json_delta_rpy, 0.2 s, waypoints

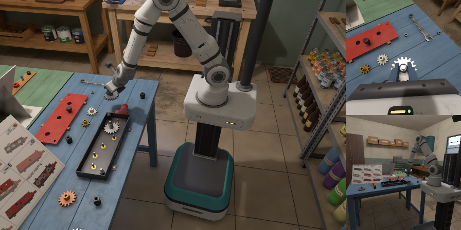R 152 -515 112, -21 -59 -78, -95 32 1, 21. Base. Camera 1042 67 898, -70 -19 -68, -27 96 1

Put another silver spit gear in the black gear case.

{"arm": {"position": {"x": 54.3, "y": 15.7, "z": -0.1}, "rotation": {"roll": 0.4, "pitch": -0.3, "yaw": 5.5}, "grip": 0.08}, "base": {"forward": 0.1, "left": 0.0, "turn_left": 0.0}}
